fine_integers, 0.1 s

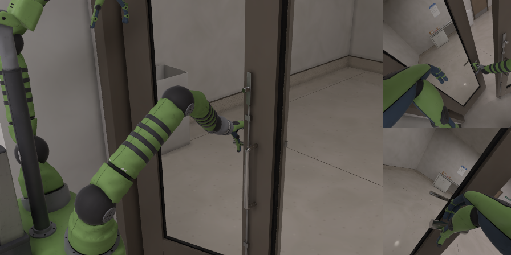R 851 -72 1017, 41 0 -91, 91 0 41, 44, tips 15 11 147, 23 71 144, 6 71 144. L 405 178 1574, 0 0 -100, -100 0 0, 118, tips 15 27 141, 23 -110 144, 6 -110 144. Camera -440 -1309 1891, 58 71 -40, 76 -64 -3
85117,-7154,101746,19874,19904,4226,4424,1493,1144,14671,2267,7069,14408,626,7067,14357,40466,17780,157353,22193,-22205,-17,11810,1511,2747,14094,2315,-11017,14383,611,-11027,14370

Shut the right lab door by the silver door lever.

84521,-7302,99825,19861,19911,4253,4425,1504,1129,14673,2282,7136,14401,581,7030,14356,40474,17789,157346,22204,-22213,-4,11810,1511,2747,14094,2315,-11017,14383,611,-11027,14370
